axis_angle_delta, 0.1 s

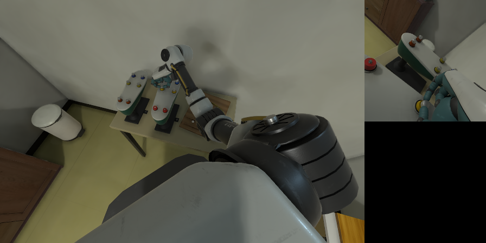R 549 -237 191, 0 0 -100, 64 77 0, 3, tips 18 33 106, 19 59 108, 7 45 62, -10 43 56, -22 41 51. Base. Head -33 61. Camera 48 -39 785, 40 -26 -88, -54 -84 0

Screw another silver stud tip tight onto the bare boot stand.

position: -0.1 -0.1 0.1; rotation: 0.00 0.00 -1.00 15.0; gripper: 0.0; thumb: 0.1 0.5 -0.2; index: 0.1 -0.7 -0.4; middle: 0.0 0.0 0.0; ring: 0.0 0.0 0.0; little: 0.1 -0.1 0.1
base: 0.0 0.0 0.0
